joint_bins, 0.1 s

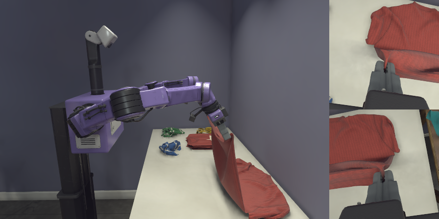R joints 118 42 69 91 -67 -82 73, 635 -198 1156, 47 0 -88, 1 -100 0, 4. L joints 104 47 88 92 -73 -93 74, 634 223 1154, 47 0 -88, 0 -100 0, 4. Torso joints 825. Base. Camera 415 -1051 1456, -3 98 -21, 100 3 -3

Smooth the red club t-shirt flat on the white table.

126 124 129 120 129 129 124 5 128 124 128 121 128 129 124 3 128 122 128 128
